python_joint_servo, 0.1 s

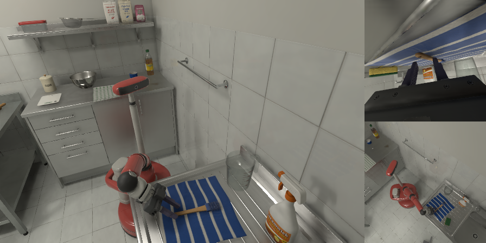R joints 52 42 -15 25 61 91 117, 558 -441 923, 78 17 -60, -24 97 -3, 38. Torso joints 188. Camera 822 -875 1641, -37 77 -52, 91 41 -5
arm.servo_j([0.909, 0.727, -0.270, 0.435, 1.057, 1.584, 2.048])
arm.gripper.move(0.038)
torso.move(0.188)

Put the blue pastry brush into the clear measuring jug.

arm.servo_j([0.904, 0.715, -0.271, 0.465, 1.055, 1.575, 2.034])
